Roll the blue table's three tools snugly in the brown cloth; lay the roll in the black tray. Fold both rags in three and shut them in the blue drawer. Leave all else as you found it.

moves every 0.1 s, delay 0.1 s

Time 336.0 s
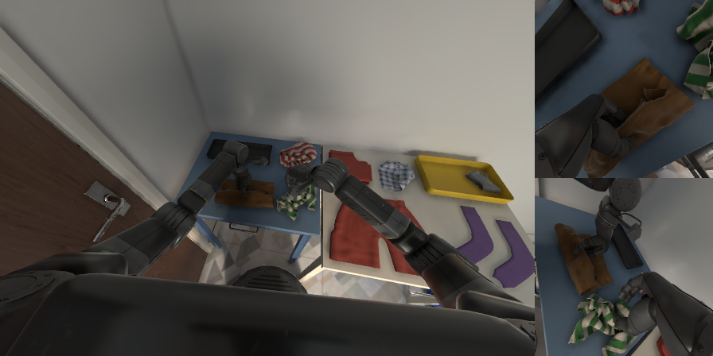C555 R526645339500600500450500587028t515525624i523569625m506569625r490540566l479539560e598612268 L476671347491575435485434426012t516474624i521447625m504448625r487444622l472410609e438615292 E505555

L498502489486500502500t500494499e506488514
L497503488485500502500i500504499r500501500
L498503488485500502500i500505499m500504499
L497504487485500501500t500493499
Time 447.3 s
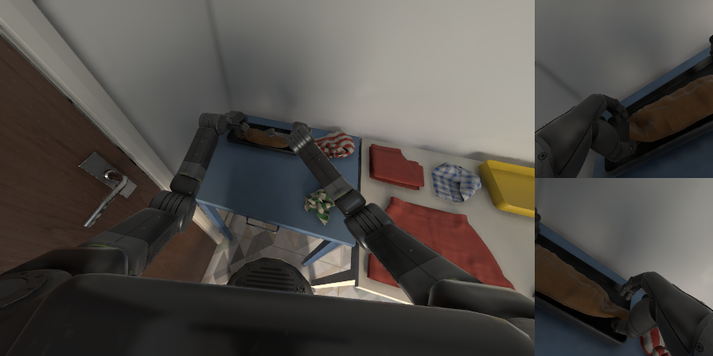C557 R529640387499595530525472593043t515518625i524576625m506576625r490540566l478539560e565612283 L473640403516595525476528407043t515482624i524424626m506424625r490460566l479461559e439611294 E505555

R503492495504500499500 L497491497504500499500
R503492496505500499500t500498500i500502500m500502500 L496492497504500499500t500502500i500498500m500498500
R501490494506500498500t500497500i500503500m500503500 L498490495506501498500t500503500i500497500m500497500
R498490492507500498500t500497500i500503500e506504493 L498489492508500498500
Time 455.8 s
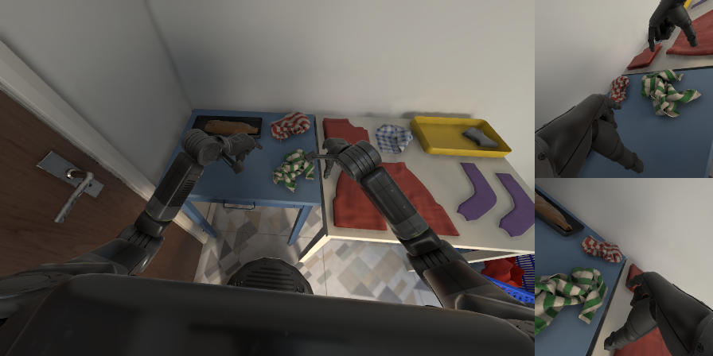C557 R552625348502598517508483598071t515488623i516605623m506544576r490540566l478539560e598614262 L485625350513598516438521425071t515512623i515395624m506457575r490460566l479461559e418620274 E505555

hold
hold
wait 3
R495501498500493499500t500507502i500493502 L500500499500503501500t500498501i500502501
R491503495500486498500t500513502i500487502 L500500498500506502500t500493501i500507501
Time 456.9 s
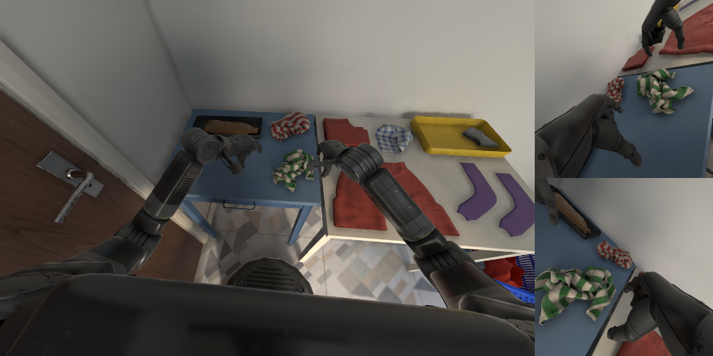C557 R548627346501598517487483598047t515504625i515589625m506544575r490540566l478539560e602612261 L485626350511598515431519430054t515501626i515407625m506457575r490460566l479461559e416619275 E505555

R489504494500481497500t500511500 L500501497500507502500t500497498i500511500
R489504494500481497500i500496500 L499501497500507503500t500492499i500505500
R490504493500481497500t500501499i500495499m500500499 L500501497501507503500t500490500i500505500
R490504494500481497500t500512498i501484497m500500497r500500498l501501498 L500501497501507503500t500499500i500502500
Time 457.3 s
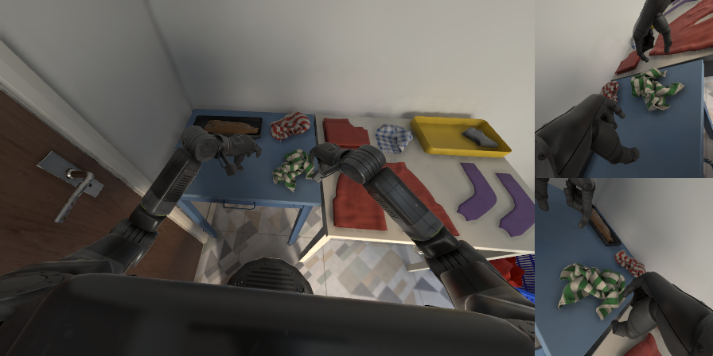C557 R544629344501598517461484591030t515516625i515578626m506543575r490540566l478539560e606609260 L485627349509598515423516438039t515493624i515420626m506457575r490460566l479461559e414617277 E505555

R489504494500481497500t500501500i500499500m501500500r499500500l501500500 L500501497500507503500t501492500i501512499m500500498r500500499l500500499
R489504494500481497500i500505501m500500501r500500501l500500501 L500501497500508503500t500499500i500501500m500500499r500500501l501500500
R489504494500482497500i499508501l500500501 L500501497500508503500t500496500r500500501
R489504494500482497500 L500501497501507502500t499497500m500500501l500500501
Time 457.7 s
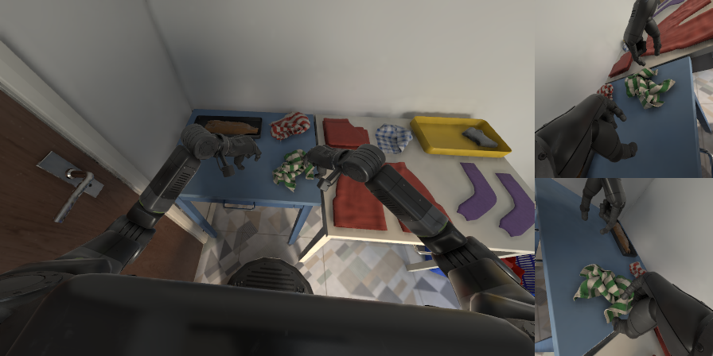C557 R539631341501598518438487578024t515519624i515573625m506543574r490540566l479539559e608606262 L485627348506599515417513446028t515485624i516428625m506457573r490460566l479461559e413615278 E505555

R489504494500481497500 L499501497501507502500t500497500
R489504493500481497500 L499501497500507503500
R489504493500481497500 L500501497500508503500
R489504494500481497500 L500501497500508503500
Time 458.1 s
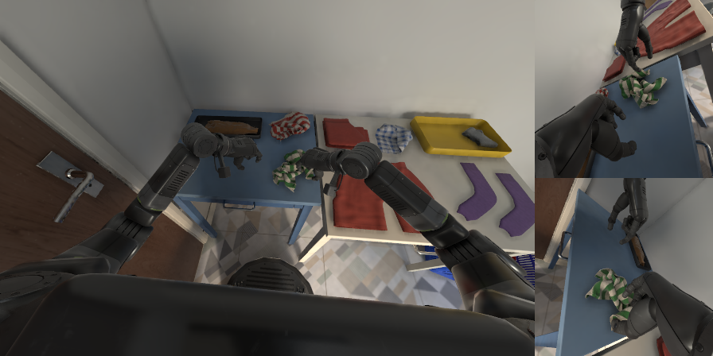C557 R535633339501598518420490559028t515517625i515576625m506543574r490540566l479539560e609603264 L485628347504599515412511455028t515483625i515424625m506457574r490460567l478461560e411614280 E505555

R489504494500481497500 L500501497500507503500
R489504494500482497500 L500501497501507503500
R490506494500485497500 L501502496501507502500
R491508495499488498500 L501502496501507502500
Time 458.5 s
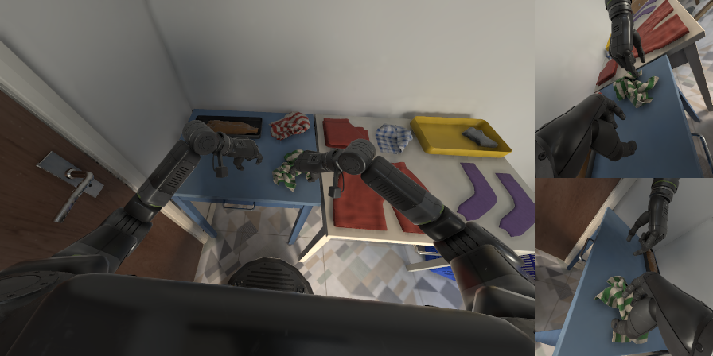C557 R531635337501598519407494537028t515517625i515576625m506543574r490540566l479539560e609601268 L485629346502599515407507464028t515483625i515424625m506457574r490460567l478461560e411612281 E505555

R492509496499490499500 L501502497500506502500
R492509496500491499500 L501502497501506502500
R492509496500491499500 L501502497501506502500
R491509496500490499500 L501502496501507502500
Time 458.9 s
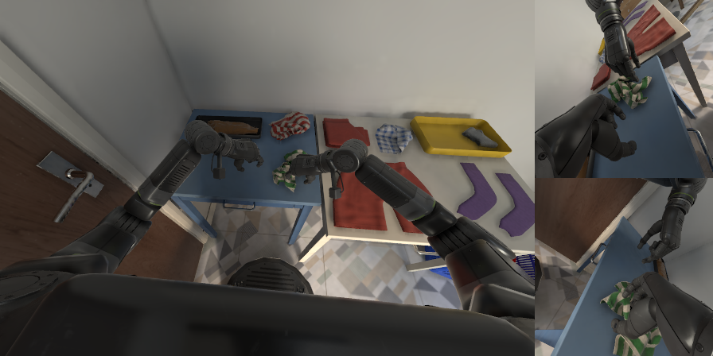C557 R528639335500598518403496523028t515517625i515576625m506543574r490540566l479539560e606601270 L485630345500599516404505472028t515483625i515424625m506457574r490460567l478461560e411611282 E505555

R492509496500490498500 L502502496500507502500
R492509495500491498500 L502502496500506502500
R495505497500494499500
hold
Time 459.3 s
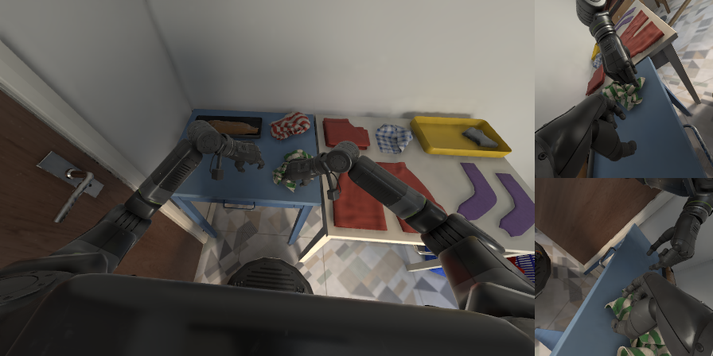C557 R524643334500598518401498510028t515517625i515576625m506543574r490540566l479539560e604602273 L486631344499599517402502481028t515483625i515424625m506457574r490460567l478461560e411611283 E505555

hold
hold
R500500499
R501503499
R501505498
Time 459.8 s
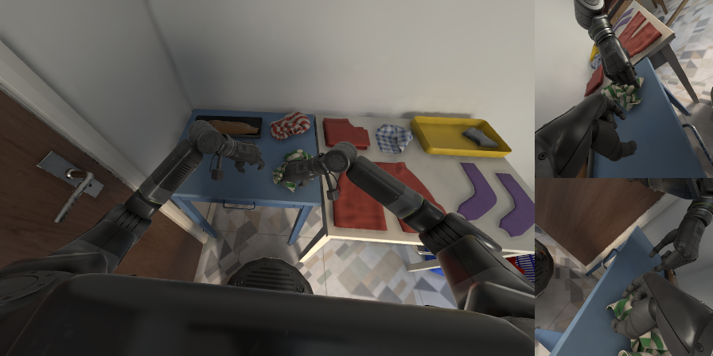C557 R524643334500598518400498508028t515517625i515576625m506543574r490540566l479539560e603602273 L486632343499599517402502482028t515483625i515424625m506457574r490460567l478461560e411611283 E505555

R501505498
R500504498
R500504498500501500500
R500505498
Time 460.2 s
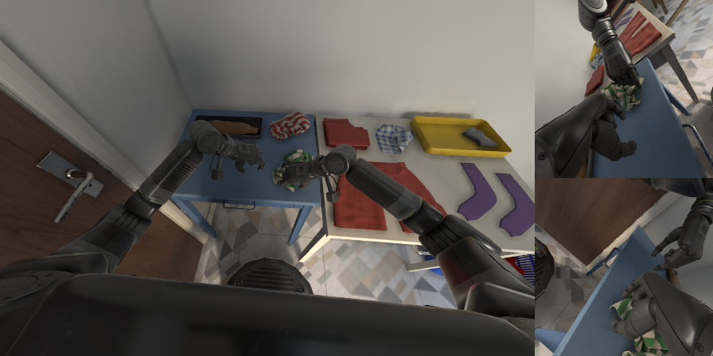C557 R524646333500598518400498508028t515517625i515576625m506543574r490540566l479539560e603603272 L486632343499599517402502482028t515483625i515424625m506457574r490460567l478461560e411611283 E505555

R501505498
R501504498
hold
hold
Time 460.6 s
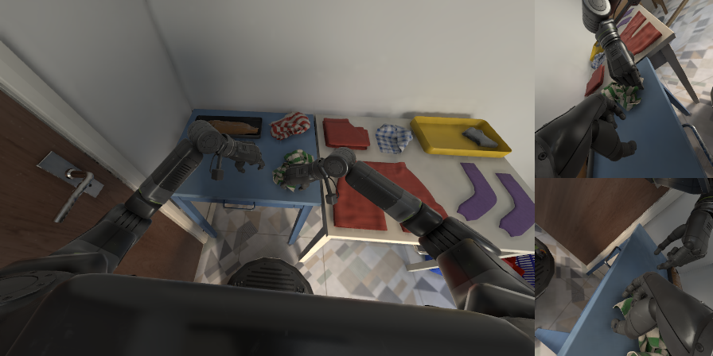C557 R524648333500598518400498509028t515517625i515576625m506543574r490540566l479539560e603604271 L486632343499599517402502482028t515483625i515424625m506457574r490460567l478461560e411611283 E505555

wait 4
R500500500
R500501500
Rt500503500i500498500
R500501499t500505500i500496500r500500499
R500501499t501513498i501489498m500500498r500500497l500500498
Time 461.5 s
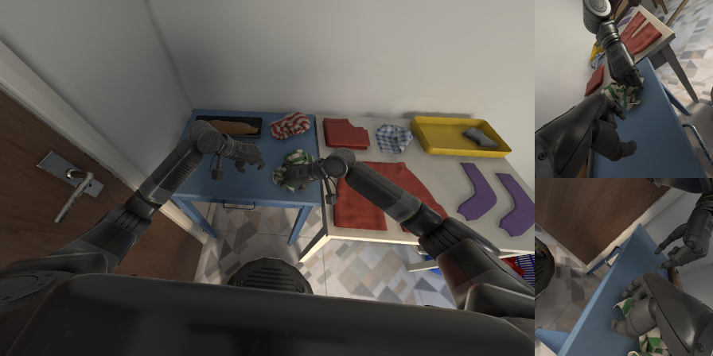C557 R524648333500598518400498509027t515518625i515576625m506543574r490540566l479539560e603604271 L486632343499599517402502482028t515483625i515424625m506457574r490460567l478461560e411611283 E505555

Rt501520495i502481496m500500497
Rt502518496m500500497r500500497l501500497
R499500500t501513497i501488497m500500497r500500497
Rt499490503i498509503m500500503r500500503l500500502
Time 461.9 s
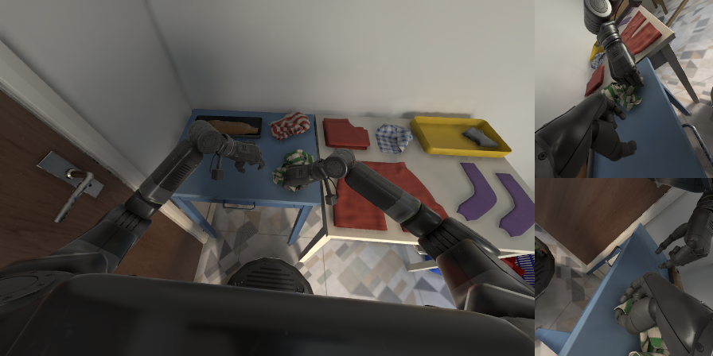C557 R524649333500598517400498509000t516536621i517559622m506543571r490540563l479539557e603604271 L486632343499599517402502482028t515483625i515424625m506457574r490460567l478461560e411611284 E505555

R500500500t499493503i499505503m500500503r500500503
Rt500502500i500497500m500501500r499501499l500501500
R501502499t500503500i500495499m500500497r500500497l501500497
Rt500500501i500499500m500500497r500500497l501500497
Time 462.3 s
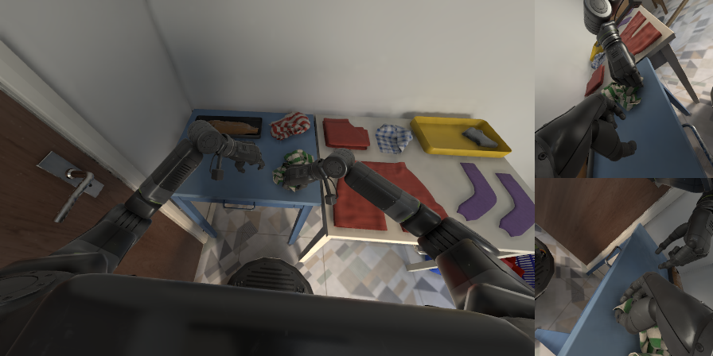C557 R524649333500598518400498509003t516534623i516561624m506543572r490541564l479539558e603604271 L486632343499599517402502482028t515483625i515424625m506457574r490460567l478461560e411611284 E505555

R500501499t500501500i500499500m500500497r500500497l500500498
Rt500502500i500498500m500500497l500501498
R500501500t501510497i501490497m500500497r500501498
Rt502518493i503484493m500500497r500501498l500501498
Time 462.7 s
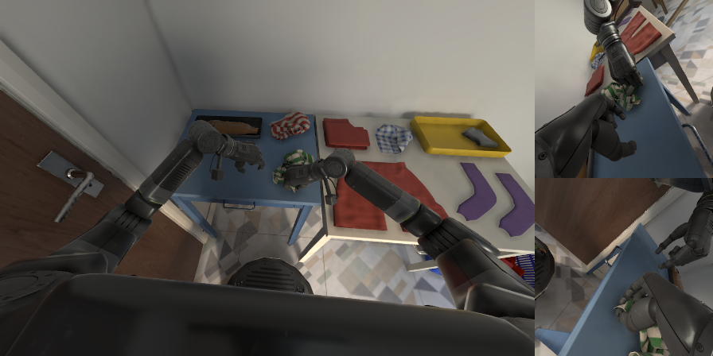C557 R524649333500598518400498509000t515537623i516557623m506544568r490541560l479540555e603604271 L486632343499599517402502482028t515483625i515424625m506457574r490460567l478461560e411611284 E505555

Rt504526488i505476488r500501498
Rt504527487i505476487m500501498r499501498l500501498
R500500499i505475486m500501498r499501498
Rt505528486i505475486m500501498
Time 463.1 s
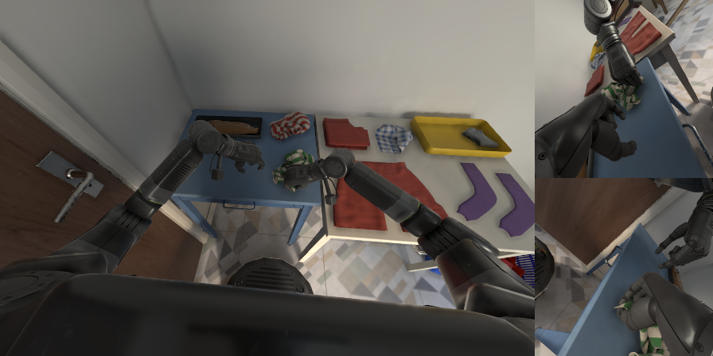C557 R524649333500598518400498509000t514540622i517553623m506544565r490542558l478541553e603604271 L486632343499599517402502482028t515483625i515424625m506457574r490460567l478461560e411611284 E505555

Rt507526486i505477487r500501499l500500499
R500500500r500501499
Rt507527486i505477487
hold
R500501500i505476486
Rt508528486
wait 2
R502496498i505476486
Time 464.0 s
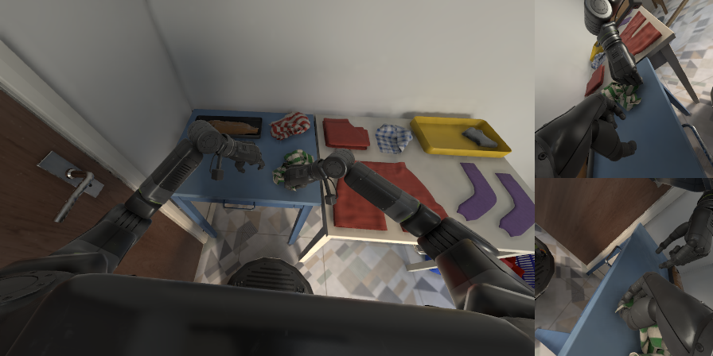C557 R524649333500598518400498509000t512542622i518549622m506545563r490543556l478541551e603604271 L486631343499599517402502482028t515483625i515424625m506457574r490460567l478461560e411611284 E505555

R505493497
R506489496t508529485
R506488495t507526487i504478487
R506488495t506519492i503485493m500500499r500501499l500501499
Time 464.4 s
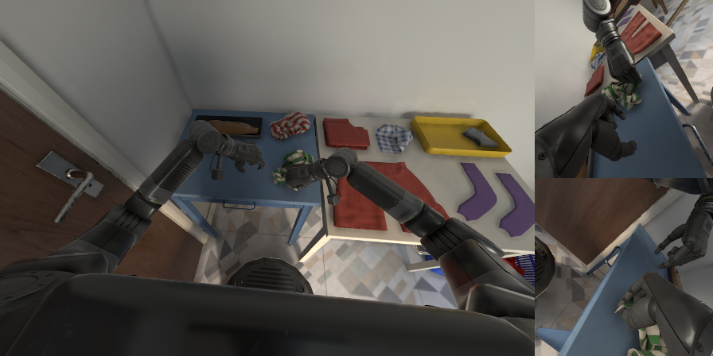C557 R526647332500598518400498509000t511542622i517549622m506545563r490543556l478541551e605603270 L486632343499599517402502482028t515483625i515424625m506457574r490460567l478461560e411611283 E505555

R506489496t505511496i501492497
R508491496r500500499
R510492497t506512496
R511494496
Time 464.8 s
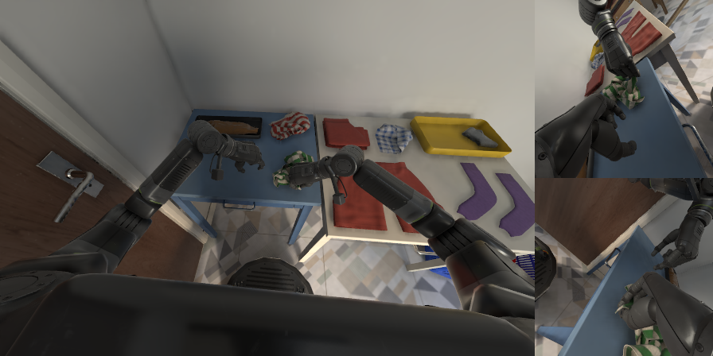C557 R528643331500598518400498509000t511541622i517549623m506545562r490544555l478542550e607601269 L486632343499599517402502482028t515483625i515424625m506457574r490460567l478461560e411611284 E505555

R511494496
R512495496
R511495497r500500501
R512495497m500500501l501499501
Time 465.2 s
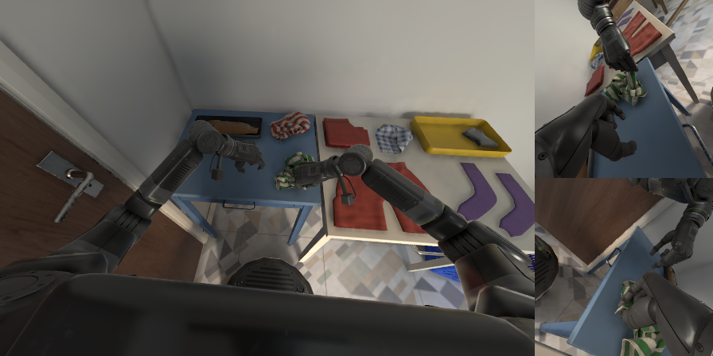C557 R533641330500598518400498509000t511541623i517549623m506545562r490543555l478542550e611600267 L486632343499599517402502482028t515483625i515424625m506457574r490460567l478461560e411611284 E505555

R511494497
R512494496
R511495496
R511495496
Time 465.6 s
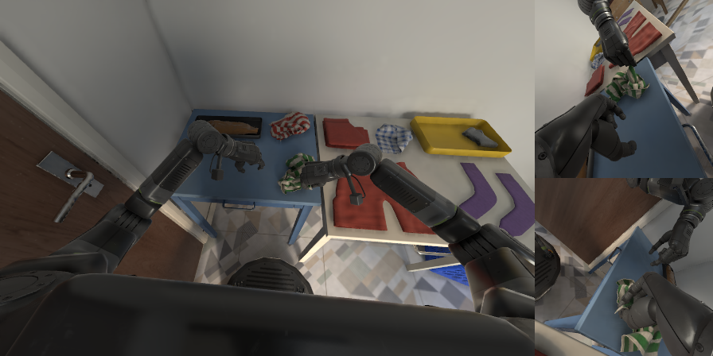C557 R537639329500598518400498509000t511541623i517549623m506545563r490543556l478541551e614598265 L486632343499599517402502482028t515483625i515424625m506457574r490460567l478461560e411611284 E505555

R511495497
R511494497
R511495497
R507496497
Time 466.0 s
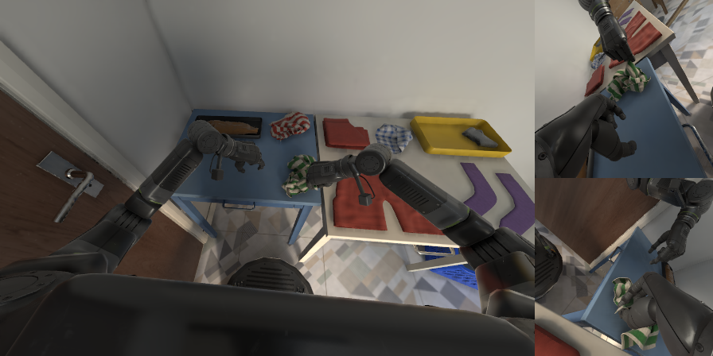C557 R542638328500598518400498509000t511541623i517549623m506545563r490543556l478541551e617596263 L486632343499599517402502482028t515483625i515424625m506457574r490460567l478461560e411611284 E505555

R503498498499500499500
R500499499
hold
hold
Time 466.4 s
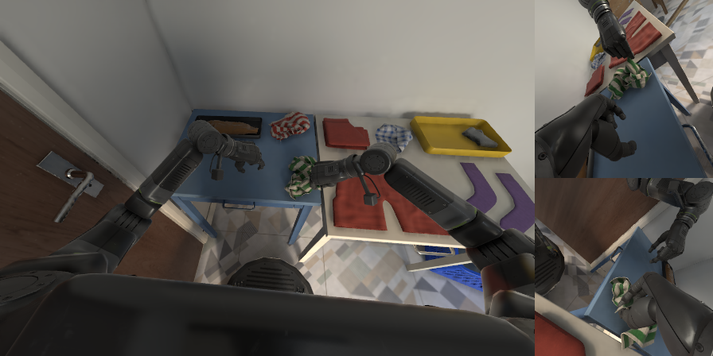C557 R544637327500599517400499509000t511541623i517549623m506545563r490543556l478541551e618595262 L486632343499599517402502482028t515483625i515424625m506457574r490460567l478461560e411611284 E505555

hold
R499492502502500502500
R498485505503501505500
R497481507504501506500
R497481507503501506500
